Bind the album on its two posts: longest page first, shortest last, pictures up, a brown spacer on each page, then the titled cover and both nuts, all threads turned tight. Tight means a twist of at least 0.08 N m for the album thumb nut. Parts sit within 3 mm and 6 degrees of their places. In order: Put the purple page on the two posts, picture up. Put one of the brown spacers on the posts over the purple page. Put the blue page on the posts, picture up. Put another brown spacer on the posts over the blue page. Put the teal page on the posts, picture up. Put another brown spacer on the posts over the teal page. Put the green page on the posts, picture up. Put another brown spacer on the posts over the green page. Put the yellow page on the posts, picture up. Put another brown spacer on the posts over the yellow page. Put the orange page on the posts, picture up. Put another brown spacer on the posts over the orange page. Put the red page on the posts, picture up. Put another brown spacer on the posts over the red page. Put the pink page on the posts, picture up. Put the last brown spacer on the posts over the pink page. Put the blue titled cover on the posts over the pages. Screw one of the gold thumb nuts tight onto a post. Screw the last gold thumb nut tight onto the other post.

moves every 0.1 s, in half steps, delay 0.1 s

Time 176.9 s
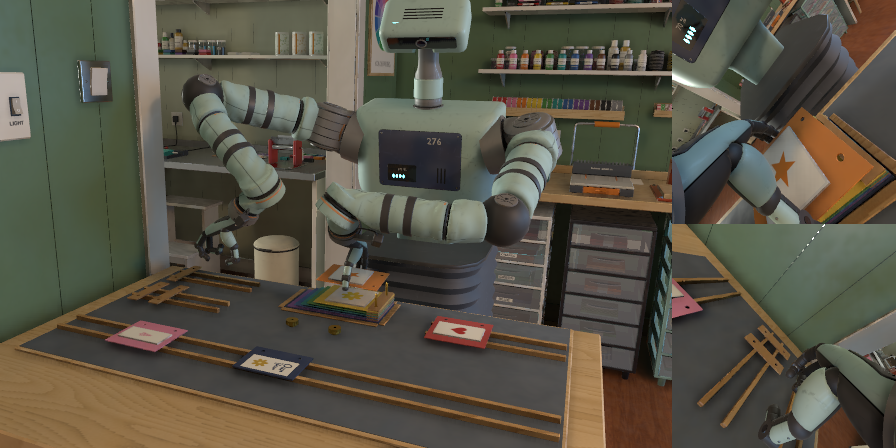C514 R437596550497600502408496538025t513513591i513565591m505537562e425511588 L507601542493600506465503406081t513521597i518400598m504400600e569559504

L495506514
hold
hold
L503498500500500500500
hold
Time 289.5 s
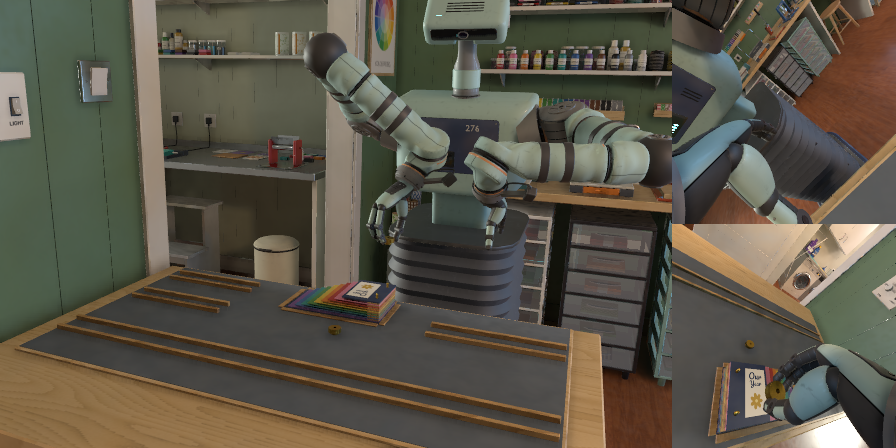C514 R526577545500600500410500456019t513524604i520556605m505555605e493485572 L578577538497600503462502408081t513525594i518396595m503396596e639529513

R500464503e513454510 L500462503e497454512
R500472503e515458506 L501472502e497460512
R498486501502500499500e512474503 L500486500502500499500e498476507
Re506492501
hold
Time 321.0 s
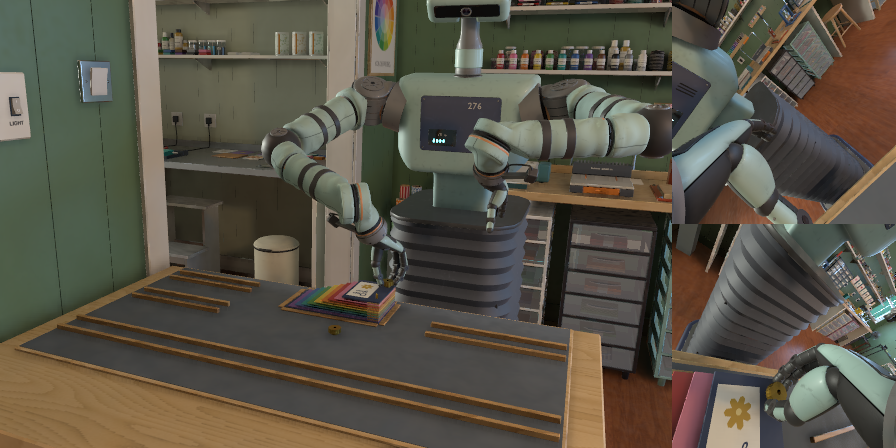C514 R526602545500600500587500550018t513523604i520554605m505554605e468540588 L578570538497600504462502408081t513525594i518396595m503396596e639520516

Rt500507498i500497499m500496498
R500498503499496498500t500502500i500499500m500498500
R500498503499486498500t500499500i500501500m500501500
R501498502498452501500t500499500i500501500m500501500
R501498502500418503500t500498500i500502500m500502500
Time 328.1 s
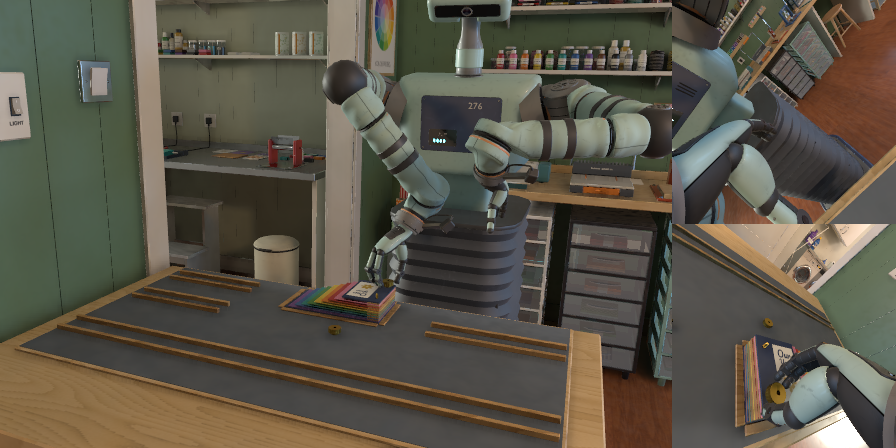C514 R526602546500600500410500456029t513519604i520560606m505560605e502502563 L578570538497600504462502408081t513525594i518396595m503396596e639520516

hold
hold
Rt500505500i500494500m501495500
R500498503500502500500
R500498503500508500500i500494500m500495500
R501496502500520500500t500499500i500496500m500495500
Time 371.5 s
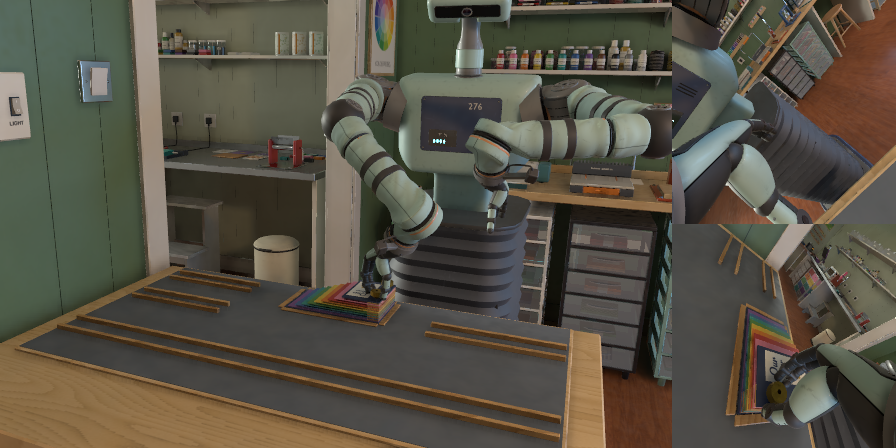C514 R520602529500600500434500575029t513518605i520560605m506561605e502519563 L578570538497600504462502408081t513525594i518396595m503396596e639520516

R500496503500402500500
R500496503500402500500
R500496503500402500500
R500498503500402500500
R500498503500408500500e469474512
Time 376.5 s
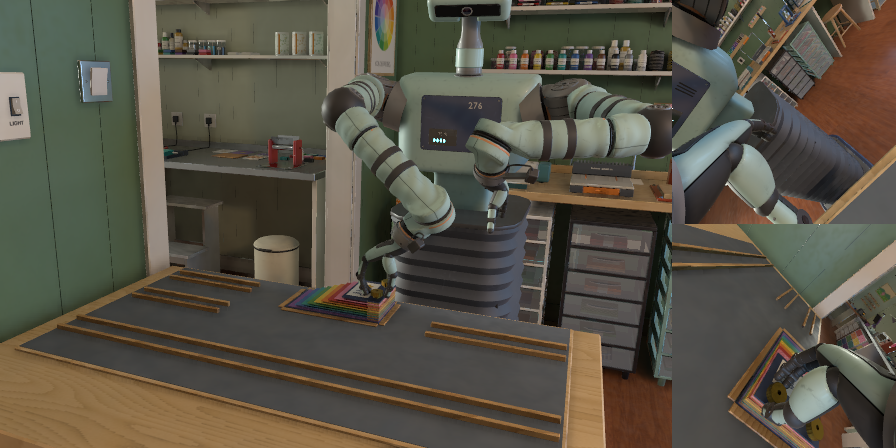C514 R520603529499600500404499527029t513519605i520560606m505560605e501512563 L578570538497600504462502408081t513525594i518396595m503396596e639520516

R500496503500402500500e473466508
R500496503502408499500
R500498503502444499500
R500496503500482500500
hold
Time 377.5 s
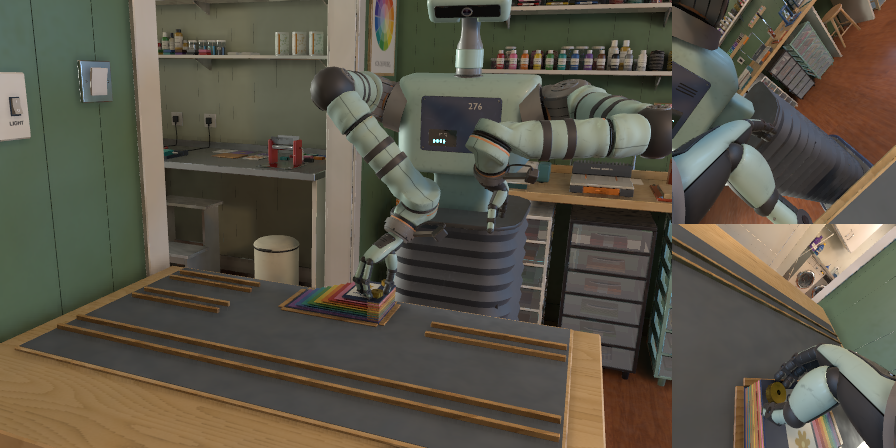C514 R520602529499600500410500456029t513519605i520560606m505560605e496506565 L578570538497600504462502408081t513525594i518396595m503396596e639520516

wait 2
Rt500506500i500494500m500495500
R500496503499502498500
R500496503499508498500i500494500
R498498501500520500500t500499500i500496500m500495500
R498498501500552500500t500504499i500498499m500499500
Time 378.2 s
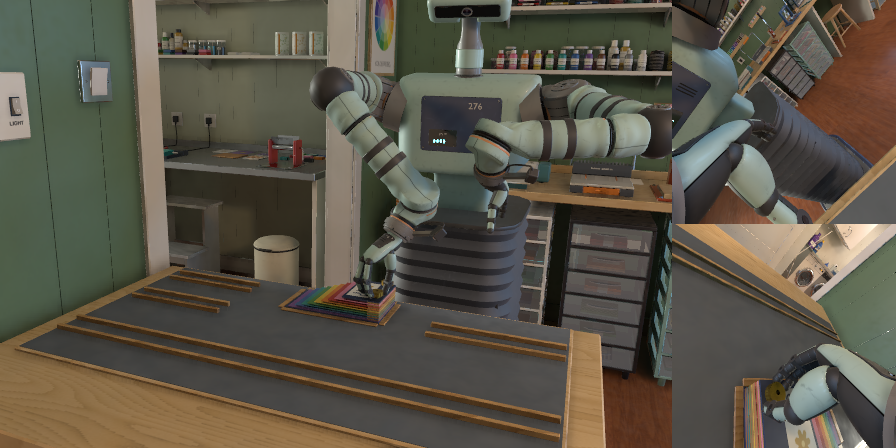C514 R520602529500600500409500459021t512521605i520555606m505556605e496506565 L578570538497600504462502408081t513525594i518396595m503396596e639520516

R498498501500582500500t501509498i499497499m500499499
R501498502500596500500t502514496i499496498m500498498
R500498503500598500500
R500496503498598501500i499494499m500496499
R498496504498598501500
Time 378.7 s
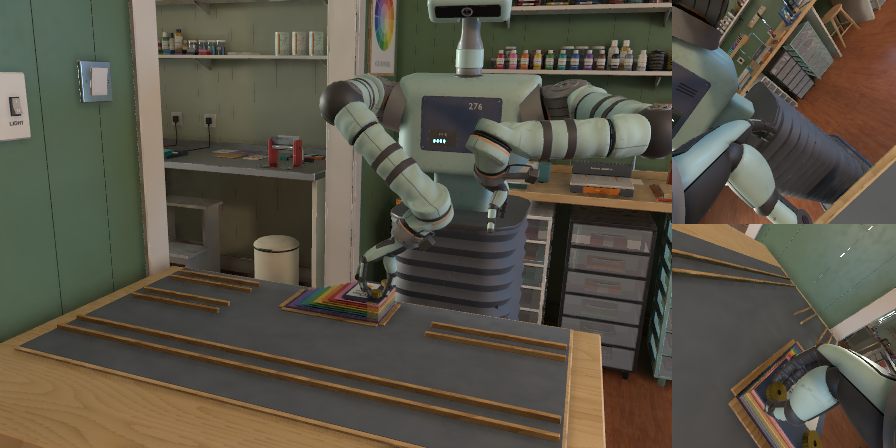C514 R520603529500600500408500539018t512524604i520554605m505555604e502516563 L578570538497600504462502408081t513525594i518396595m503396596e639520516

R498496504500596500500t502510498
R498496504499596498500i499494498e492546506
R500498503499598498500
R498498504499598498500
R498498504498596501500
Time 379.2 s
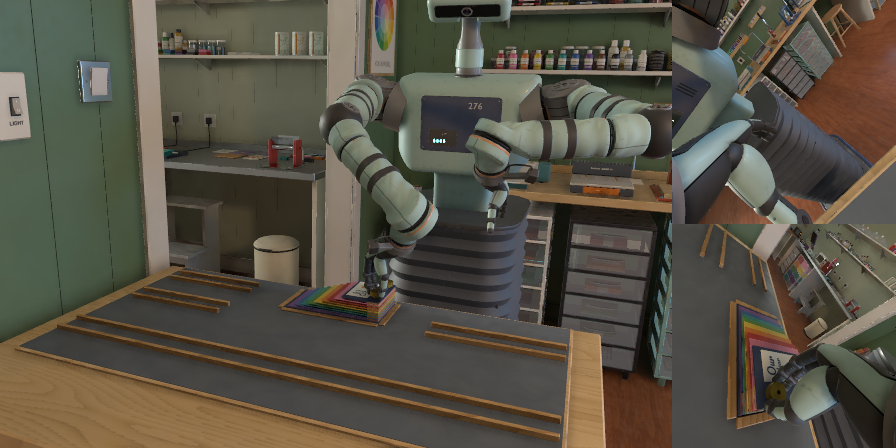C514 R520603529500600500469500595018t512524604i520554606m505555605e500525564 L578570538497600504462502408081t513525594i518396595m503396596e639520516

R500498503500596500500
R500498503499598498500
R498498504499598498500
R498498504500598500500
R501498504500592500500
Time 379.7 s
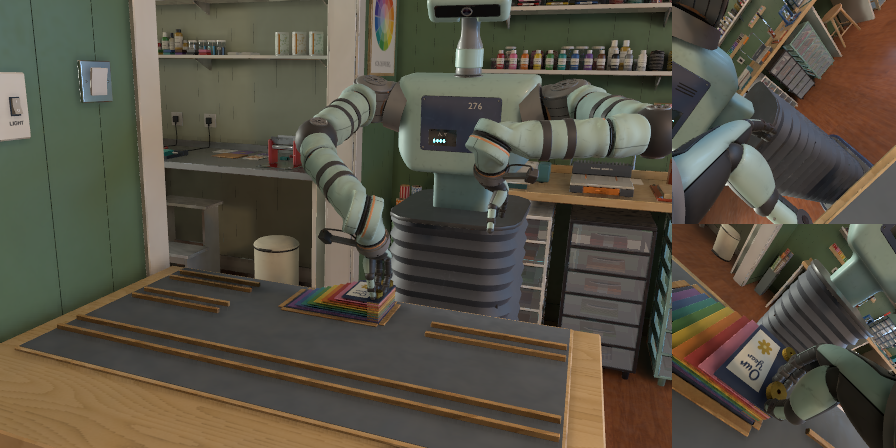C514 R519603529500600500565500576018t512524604i520554605m505555605e482535575 L578570538497600504462502408081t513525594i518396595m503396596e639520516

R500496503500556500500
R500496503500520500500t503511497
hold
hold
hold
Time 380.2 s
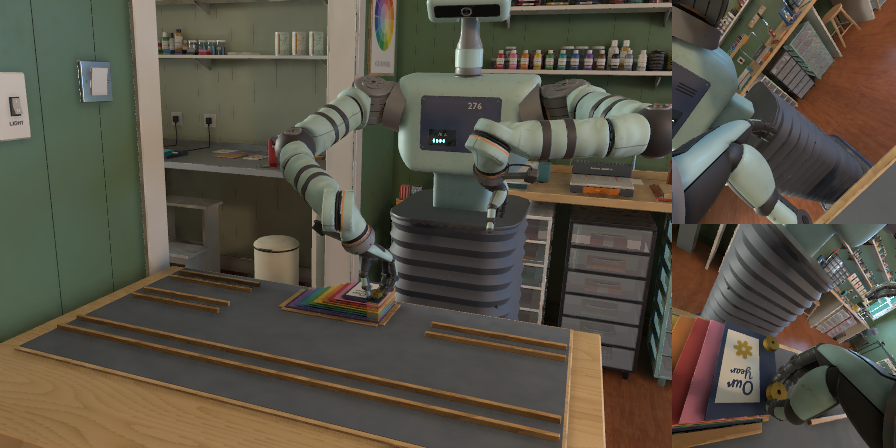C514 R519602529500600501587500549018t512524604i520554605m505555605e476538580 L578570538497600504462502408081t513525594i518396595m503396596e639520516

hold
R501498504
hold
R501496504
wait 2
R501496504500496500500t502508498i499495499
R501496504500486500500t501503500i500498500m500499500
R502498503498452501500t500499500i500501500m500501500
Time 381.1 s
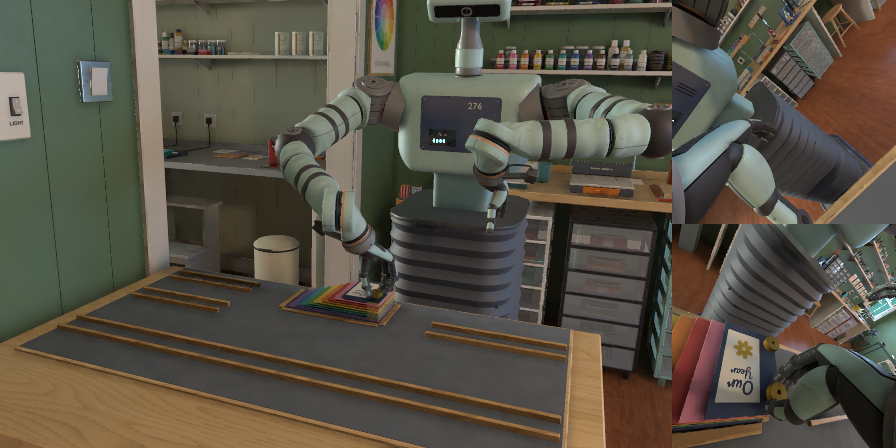C514 R519602529500600500586500552018t512523605i520554605m505554605e477538579 L578570538497600504462502408081t513525594i518396595m503396596e639520516

R502498503498418501500t500499500i500502500m500502500
R500496503500402500500t500499500i500502500m500503500
R501496502500400500500t500499500i500503500m500503500
R501496502501400502500t499497500i500504500m500503500
R501494502501398502500
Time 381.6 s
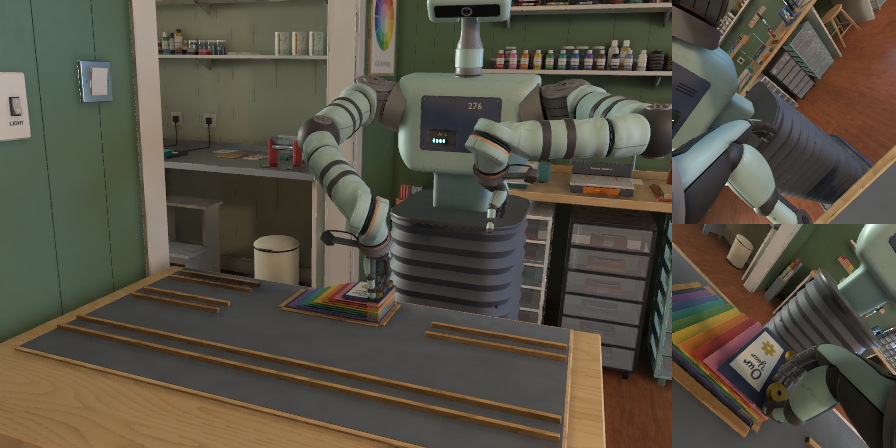C514 R520603529500600500524500597024t513521605i520557606m505558605e495529567 L578570538497600504462502408081t513525594i518396595m503396596e639520516

R500494503500398500500
R501496504498400501500t500499500m500501500
R500496503500400503500e518472491
R500496503501400502500
R500498503500400500500
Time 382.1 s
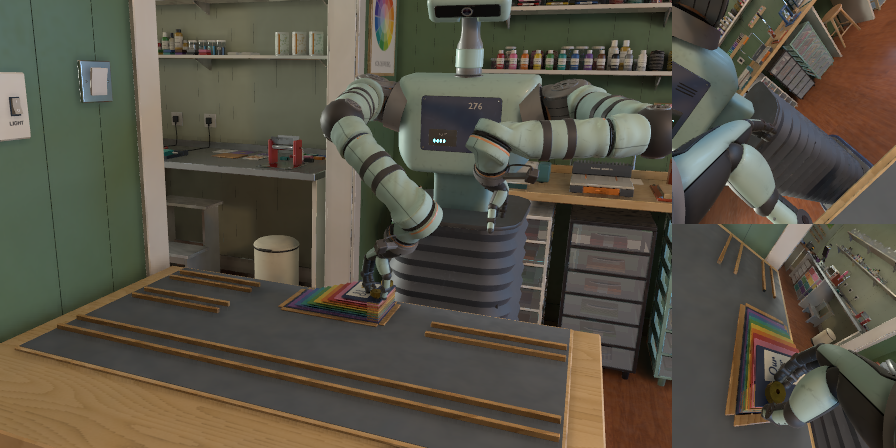C514 R520602529500600500434500575029t512518605i520560606m505560605e502519563 L578570538497600504462502408081t513525594i518396595m503396596e639521516

R500498503500402500500
R500496503500402500500
R498496504500402500500
R500498503500402500500
R500498503500408500500e474472509
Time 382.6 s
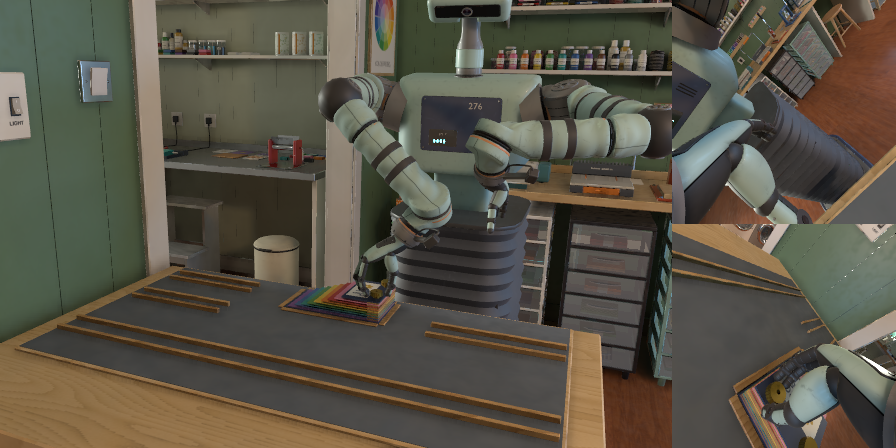C514 R520602529500600500401500490029t512518605i520560606m505560605e499508564 L578570538497600504462502408081t513525594i518396595m503396596e639520516

R500496503500444500500
hold
hold
hold
R500498503500500500500
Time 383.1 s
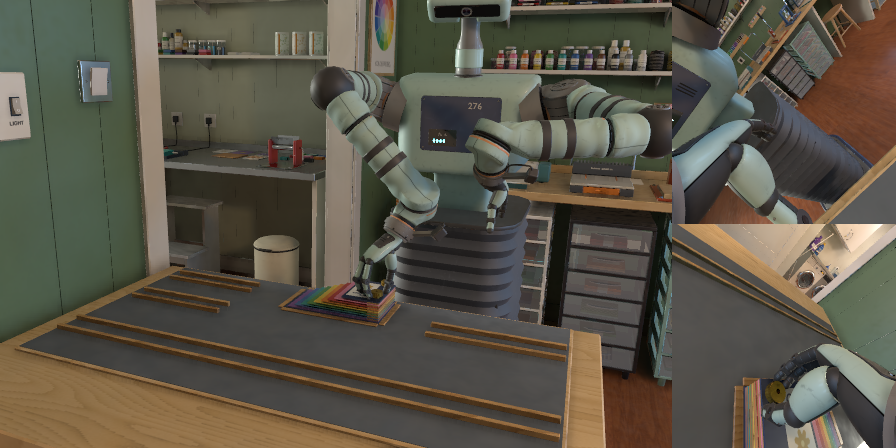C514 R520602529500600500410500456029t512518605i520560606m505560605e496506565 L578570538497600504462502408081t513525594i518396595m503396596e639520516

Rt501505500i500496500m500498501
Rt501507500i500494500m500496501
R498496501500504500500t501507500i500494500m500495500
R498496501500510500500t500505500i500499500m500494500
R501498502499520498500t500505499i500498499m500498499
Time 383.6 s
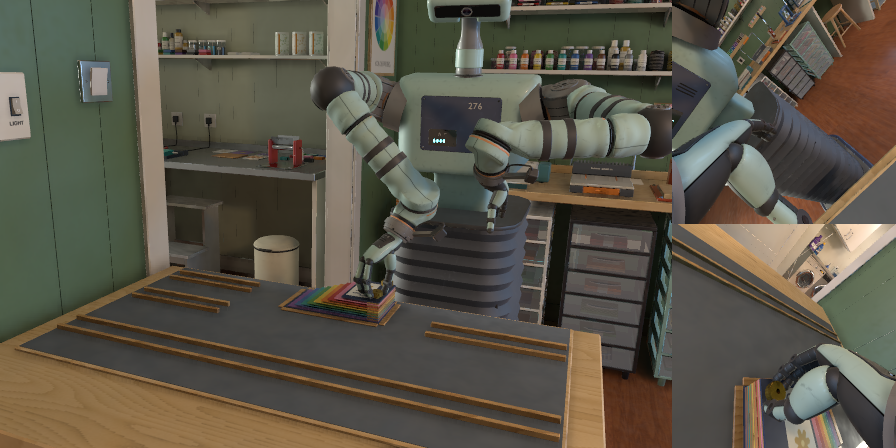C514 R520602530500600500409500458021t513522605i520556606m505556606e496506565 L578570538497600504462502408081t513525594i518396595m503396596e639520516

R501498502499550498500t501509497i499496498m500498498
R498498501500582500500t502509497i499495499
R500496503500596500500m500497498
R500496503500598500500t502510497i499495499
R500496503498598501500t502510497i499493498m500496499
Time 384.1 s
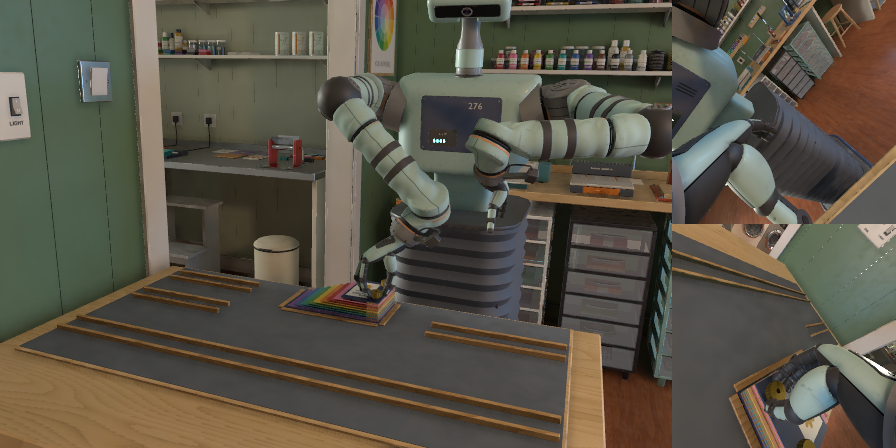C514 R520602529500600500402500521019t512524604i520556606m505555605e501513563 L578570538497600504462502408081t513525594i518396595m503396596e639520516

R500496503498596501500t502511497e508546501
R500496503500596500500
R498498504499598498500
R498498504499598498500
R498496504500598500500
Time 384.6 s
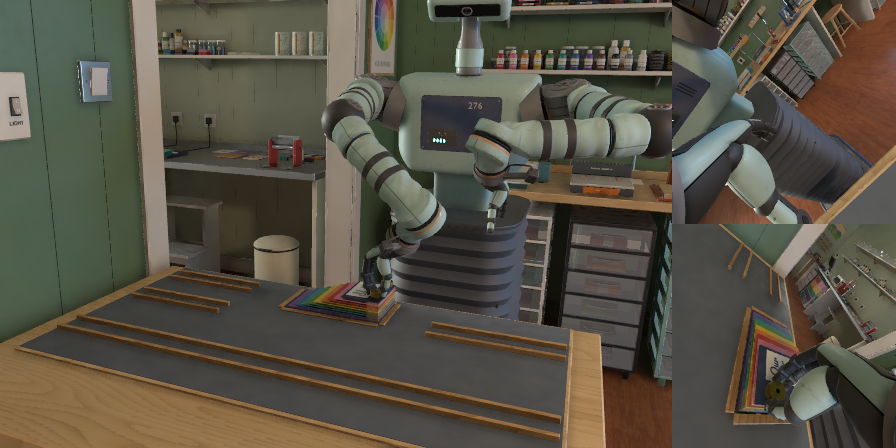C514 R520603529500600500459500591018t512524604i520555605m505555605e501524564 L578570538497600504462502408081t513525594i518396595m503396596e639520516

R498496504500598500500
R498498504497596500500
R498498504497596500500
R499498506500598500500
R499498506500598500500e426544554
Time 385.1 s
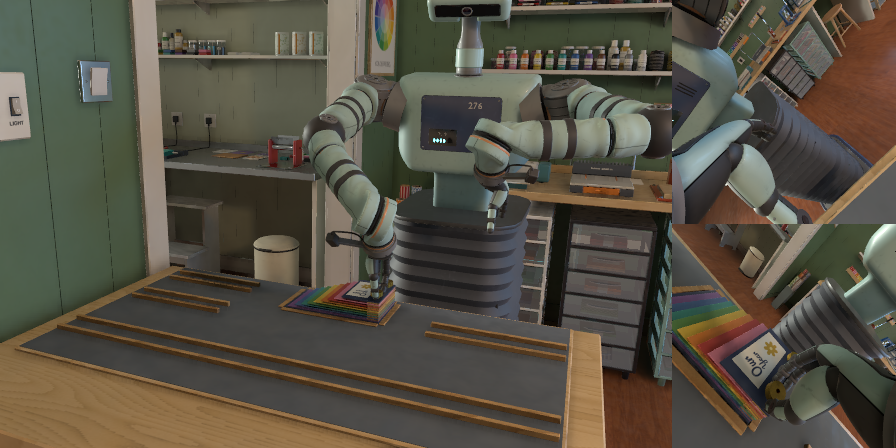C514 R520603529500600500541500591018t512524604i520555605m505554605e490531569 L578570538497600504462502408081t513525594i518396595m503396596e639520516

R498496504497590500500
R498496504497556500500t504512497
R501496504497520500500
hold
hold
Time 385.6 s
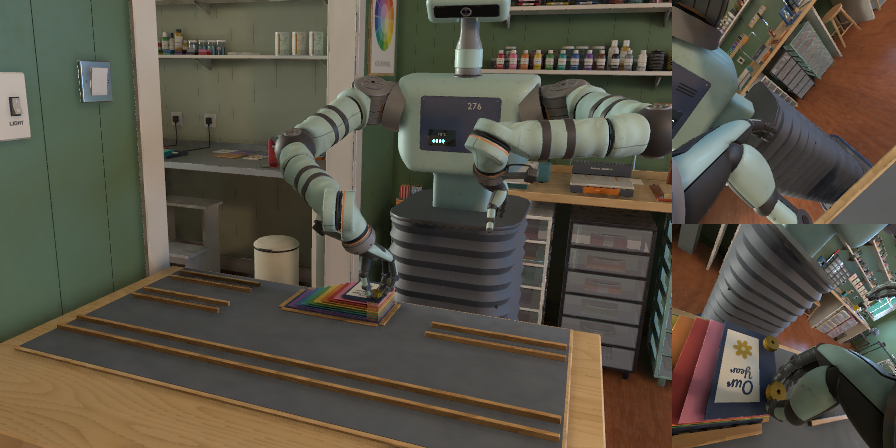C514 R519602529500600501587500549018t512523604i520554605m505555605e476539580 L578570538497600504462502408081t513525594i518396595m503396596e639520516

R502496503499494498500t503509498i499496499m500498499
R501496504499484498500t501503500i500499500m500499500
R501498504498450501500t499500500i500501500m500501500
R502498503498416501500t500499500i500501500m500502500
R501496502498404501500t500499500i500502500m500502500
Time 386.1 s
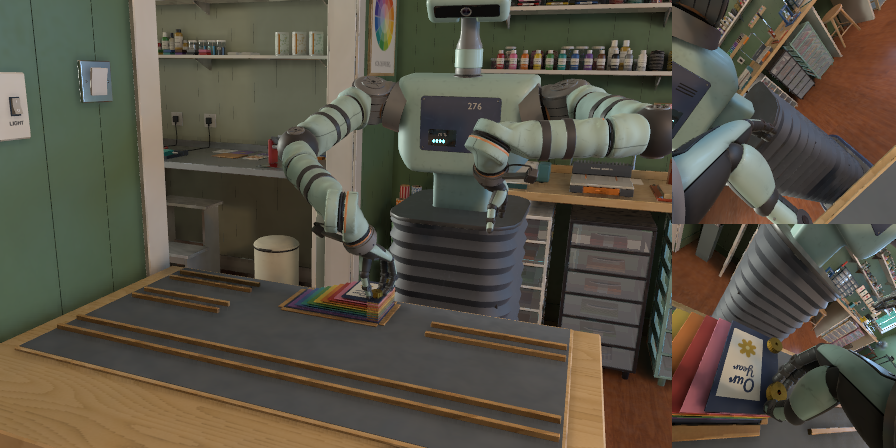C514 R519603530500600500571500570021t512522605i520555605m505555605e483535574 L578570538497600504462502408081t513525594i518396595m503396596e639520516

R501494502498400501500t500498500i500503500m500503500
R501494502500398503500t499497499i500504500m500503500
R501496502500398503500
R498496501500398500500t500498500
R500496503501398502500m500501500
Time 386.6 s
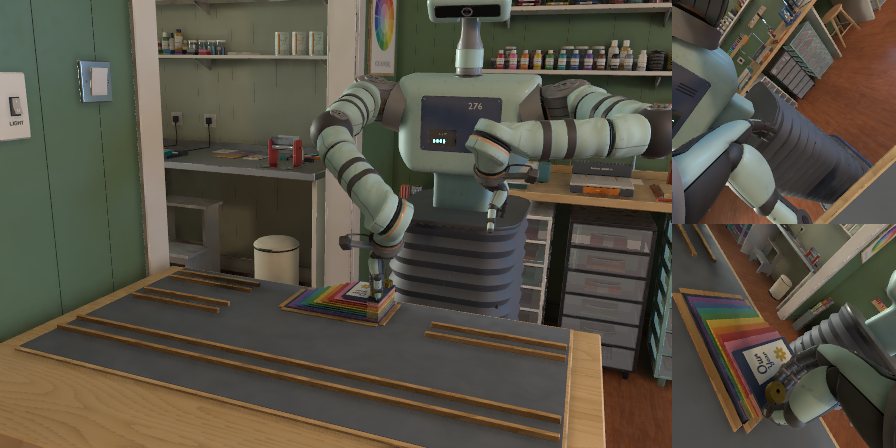C514 R520603529500600500486500599028t512519604i520559605m505559605e499525565 L578570538497600504462502408081t513525594i518396595m503396596e639520516

R500496503500400503500t501500500
R500496503500400500500
R498496504500400500500e498468497
R498498504500402500500
R500498503500402500500
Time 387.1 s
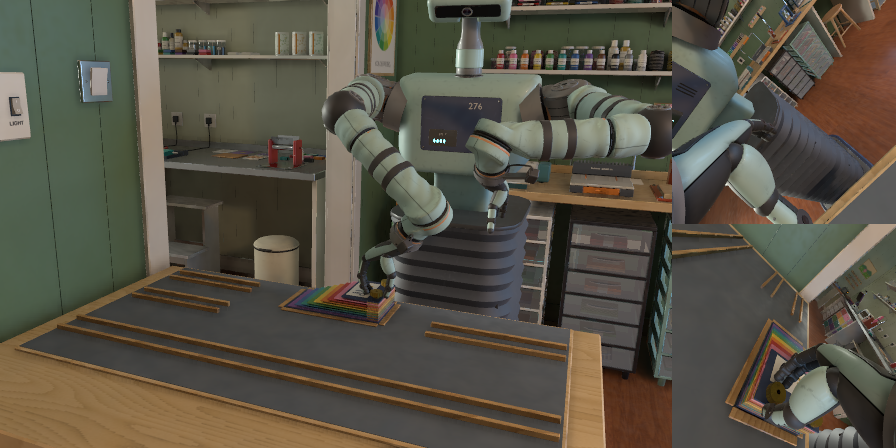C514 R520602530500600500411500545029t512518604i520560605m505560605e501515563 L578570538497600504462502408081t513525594i518396595m503396596e639520516

R498496501500402500500
R500496503500402500500
R500496503500410500500
R500498503500444500500
R500498503
